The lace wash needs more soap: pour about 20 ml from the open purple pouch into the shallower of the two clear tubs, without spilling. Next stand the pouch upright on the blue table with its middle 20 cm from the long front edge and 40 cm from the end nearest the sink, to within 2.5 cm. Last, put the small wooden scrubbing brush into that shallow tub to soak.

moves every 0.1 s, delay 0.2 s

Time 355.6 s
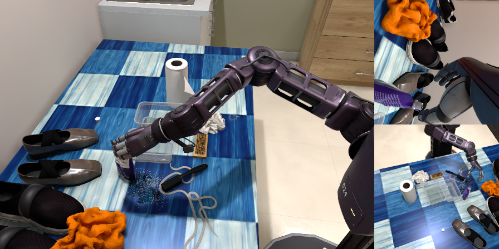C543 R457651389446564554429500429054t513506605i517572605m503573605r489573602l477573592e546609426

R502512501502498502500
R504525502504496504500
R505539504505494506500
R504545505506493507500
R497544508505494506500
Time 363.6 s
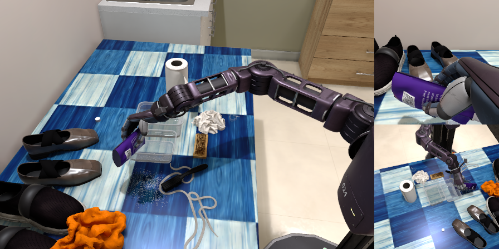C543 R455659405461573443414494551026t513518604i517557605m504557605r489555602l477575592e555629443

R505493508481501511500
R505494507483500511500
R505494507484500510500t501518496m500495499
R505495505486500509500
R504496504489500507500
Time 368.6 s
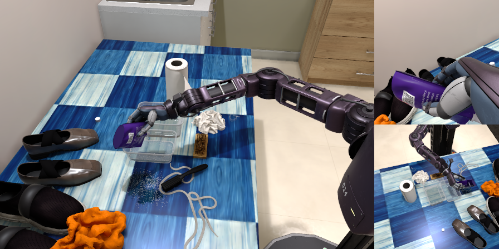C543 R457654409447534422416495554025t513519604i518557605m503556605r489555602l477575592e564640450

hold
hold
hold
hold
hold
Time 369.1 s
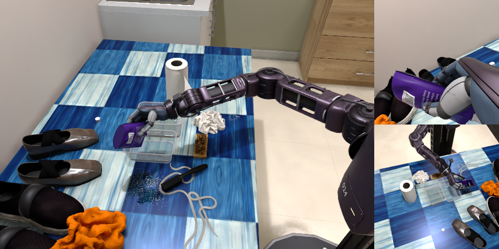C543 R457654409447534422416495554025t513519604i518557605m503556605r489555602l477575592e564640450

hold
hold
hold
hold
hold
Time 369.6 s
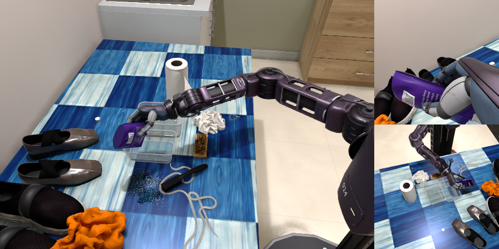C543 R457654409447534422416495554025t513519604i518557605m503556605r489555602l477575592e564640450

hold
hold
hold
hold
hold
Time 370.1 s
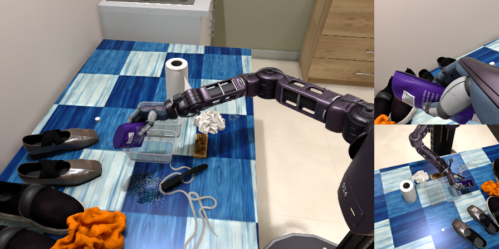C543 R457654409447534422416495554025t513519604i518557605m503556605r489555602l477575592e564640450

hold
hold
hold
hold
hold
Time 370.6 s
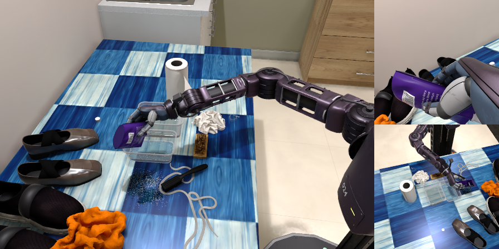C543 R457654409447534422416495554025t513519604i518557605m503556605r489555602l477575592e564640450

hold
hold
hold
hold
hold
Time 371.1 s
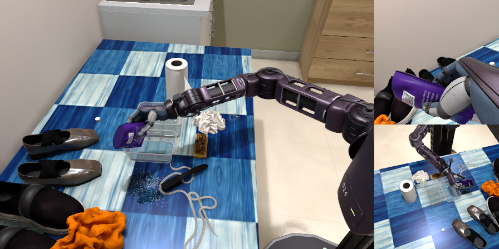C543 R457654409447534422416495554025t513519604i518557605m503556605r489555602l477575592e564640450

hold
hold
hold
hold
hold
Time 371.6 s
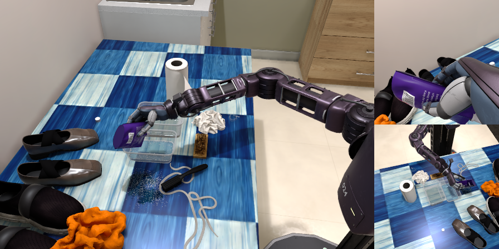C543 R457654409447534422416495554025t513519604i518557605m503556605r489555602l477575592e564640450

hold
hold
hold
hold
hold
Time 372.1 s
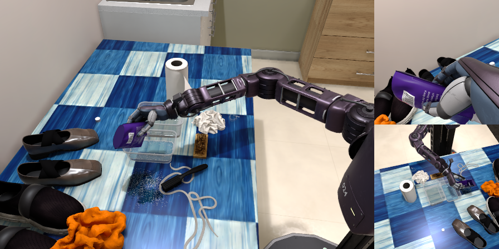C543 R457654409447534422416495554025t513519604i518557605m503556605r489555602l477575592e564640450

hold
hold
hold
hold
hold
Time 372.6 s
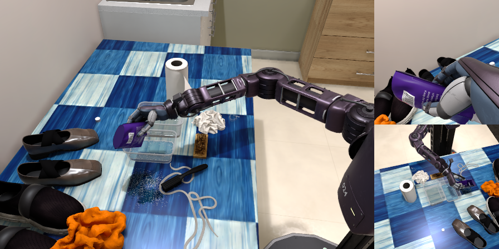C543 R457654409447534422416495554025t513519604i518557605m503556605r489555602l477575592e564640450

hold
hold
hold
hold
hold
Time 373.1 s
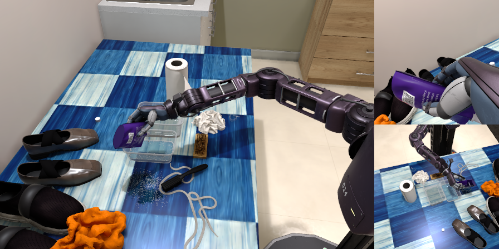C543 R457654409447534422416495554025t513519604i518557605m503556605r489555602l477575592e564640450

hold
hold
hold
hold
hold
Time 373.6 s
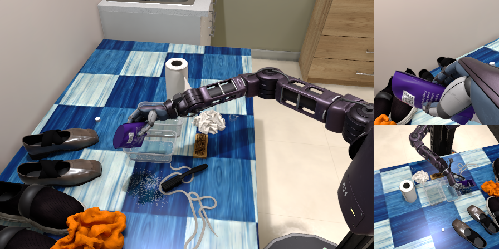C543 R457654409447534422416495554025t513519604i518557605m503556605r489555602l477575592e564640450

hold
hold
hold
hold
hold
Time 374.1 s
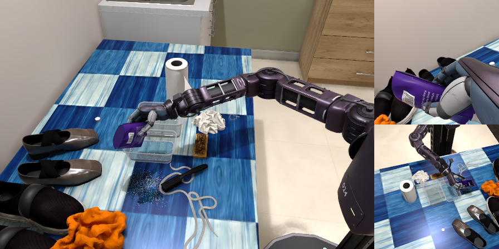C543 R457654409447534422416495554025t513519604i518557605m503556605r489555602l477575592e564640450

hold
hold
hold
hold
hold
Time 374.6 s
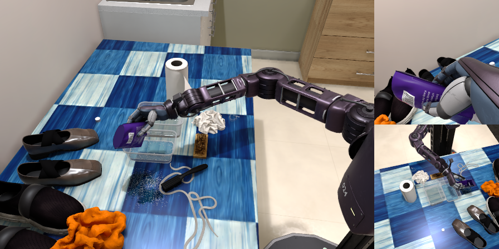C543 R457654409447534422416495554025t513519604i518557605m503556605r489555602l477575592e564640450

hold
hold
hold
hold
hold
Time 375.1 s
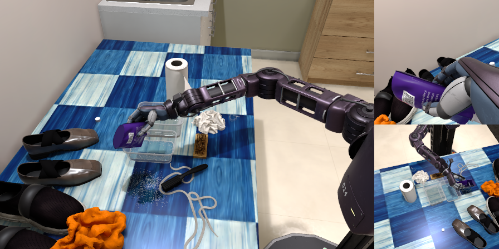C543 R457654409447534422416495554025t513519604i518557605m503556605r489555602l477575592e564640450

hold
hold
hold
hold
hold
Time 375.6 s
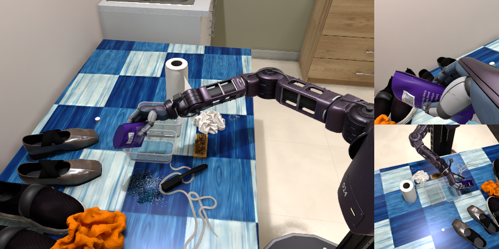C543 R457654409447534422416495554025t513519604i518557605m503556605r489555602l477575592e564640450

hold
hold
hold
hold
hold
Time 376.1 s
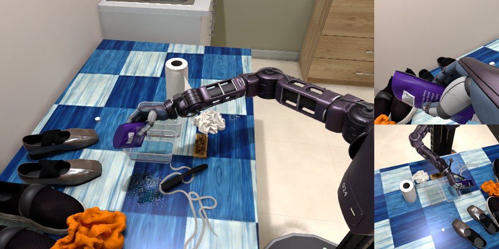C543 R457654409447534422416495554025t513519604i518557605m503556605r489555602l477575592e564640450

hold
hold
hold
hold
hold
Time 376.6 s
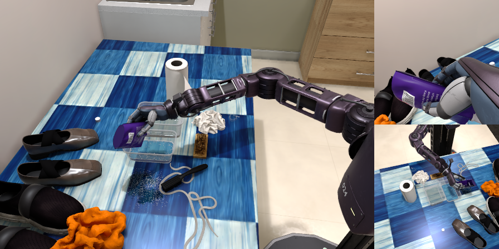C543 R457654409447534422416495554025t513519604i518557605m503556605r489555602l477575592e564640450

hold
R499501495507500496500
R497503492514500492500
R496504489519500489500
R496505489520500488500
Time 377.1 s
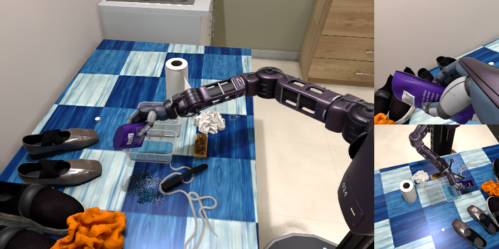C543 R456655408449543425416495554025t513519604i518557605m503556605r489555602l477575592e562637449

R496505489521499487500
R496506489521498488500
R497507489521497488500
R498508489521497488500
R499506489521496489500
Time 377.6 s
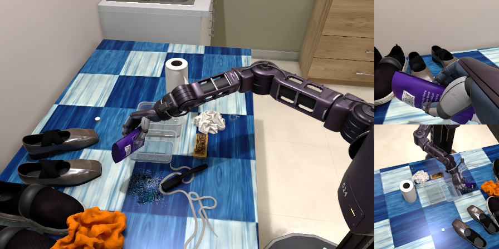C543 R455660404463574444414494550025t513519604i518557605m503556605r489555602l477575592e554629442

R499504489521496490500
R499501490519496490500
R500498490517497491500
R500498492515497493500
R500498493512498495500
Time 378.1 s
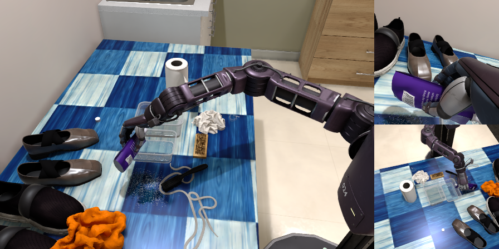C543 R454663401480593470410495543025t513519604i518557605m503556605r489555602l477575592e547623431

R500498496508499496500
R501498497
hold
hold
hold
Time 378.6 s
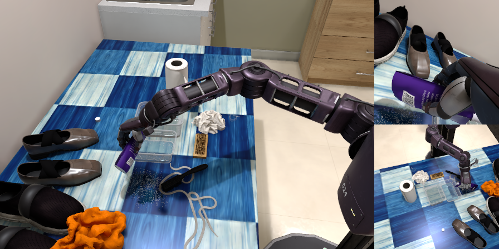C543 R454662399486597481409495540025t513519604i518557605m503556605r489554602l477575592e544620426

hold
hold
hold
hold
hold
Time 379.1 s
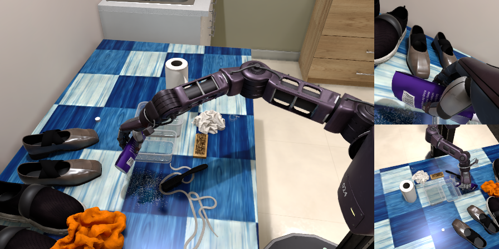C543 R454662399486597481409495540025t513519604i518557605m503556605r489554602l477575592e544620426

hold
hold
R511491500503499499500e504489505
R523482502507498497500
R537473508510497495500
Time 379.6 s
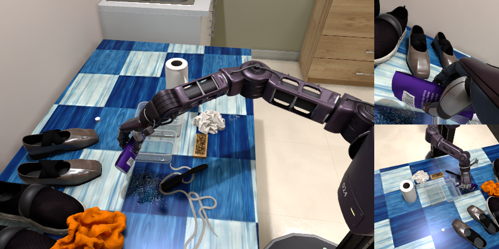C543 R455662399487597482408495540025t513519604i518557605m503556605r489554602l477575592e545619427

R546472514512496493500
R551478524510496494500
R553486532508497495500e538483537
R554492539507498496500e544487539
R553493540507498497500e547487536
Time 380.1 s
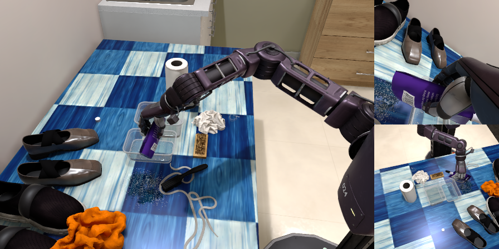C543 R476652408495600497406496534025t513519604i518557605m503556605r489554602l477575592e557609440

R552495541506498497500e549493534
R550496543506498497500e549501532
R547499546507499496500e547510529
R544501548509499496500
R540503551510499496500
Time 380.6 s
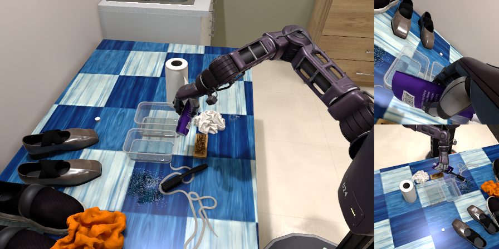C543 R500650429499600508405497531025t513519604i518557605m503556605r489554602l477575592e580608456

R536504554511499495500
R531506556511499495500
R528508557512499495500
R524510558512499495500
R522510559513500495500
